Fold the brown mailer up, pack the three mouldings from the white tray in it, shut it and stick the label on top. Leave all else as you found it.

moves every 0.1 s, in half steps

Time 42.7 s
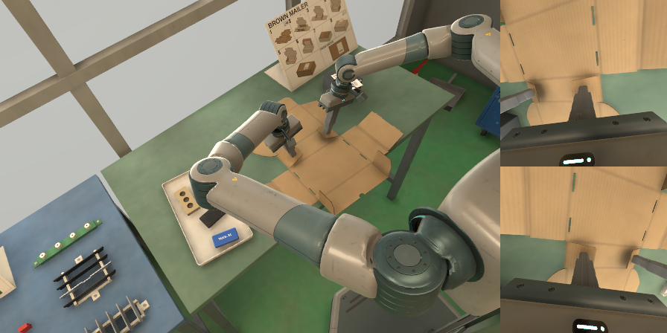C554 R544746454479597486420474446000e639655452 L512746432521597514420525446000e463657348

R492526493 L509524504e513520511
Le505508504
L501502498
R503492499 L501494498
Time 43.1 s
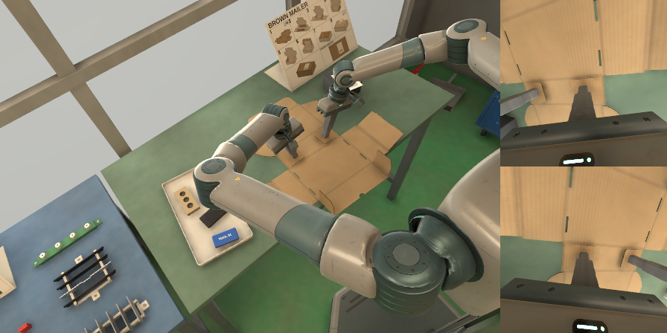C554 R543749453479597486420474446000e638657452 L513749433521597515420526446000e464659349

R506454500504500495500 L498456495496500505500
R515410506506500490500 L489412489494500510500
R538376523513500483500 L463376473489500517500e488412504
R565374531515500478510 L440374456483500521510e486408497
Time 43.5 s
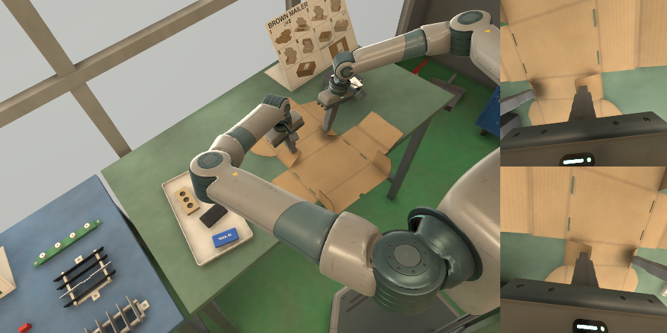C554 R545738455483598489419480445000e639649453 L511738431516598512419520445000e462651349

R583408495514500480508 L440408466477500515508e498430506
R587448445512500485504e549446506 L457448488474502505513
R589482401507500492500e556474504 L473482509472502496500
R588490388507500494509e555478502 L482490519471502491506
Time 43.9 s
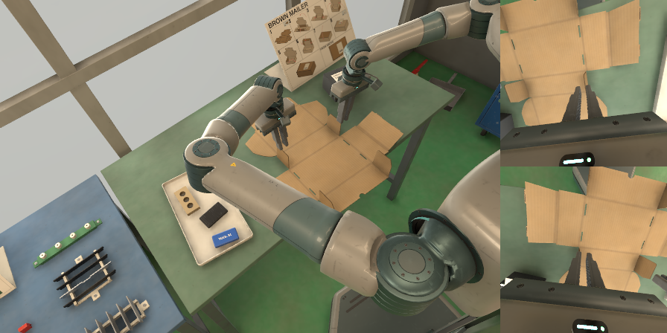C554 R559726449492600497418492444012e647638454 L502727428511599498418508444013e463642352

R586494381504500495500e545486500 L484496520472500489500
R585500378504500495507e537492499 L485500518474500490506
R585504378506500496500 L483502517474502490500
R585508378506500496506 L483504517476502491507
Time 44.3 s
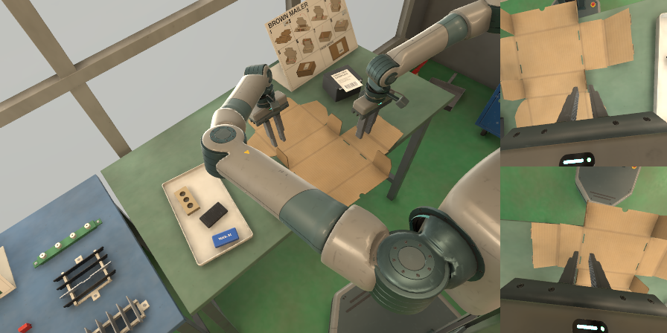C554 R573726430494600501417496444026e655636454 L499727432518597482418504443025e472644361

R584508380506500496500 L483506517473502492500
R580508387504500495500 L485508516475502493500
R557506417 L492506510482502495500
hold
